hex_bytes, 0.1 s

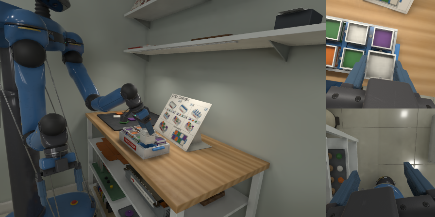R -296 406 515, 22 95 -22, -71 0 -70, 94. L -58 297 875, 39 87 29, 58 1 -82, 56. Base. Camera 1232, 1 20 98, 100 -6 0

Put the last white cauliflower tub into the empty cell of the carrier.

8008008008008008000007DB7FE850800800800834800800800
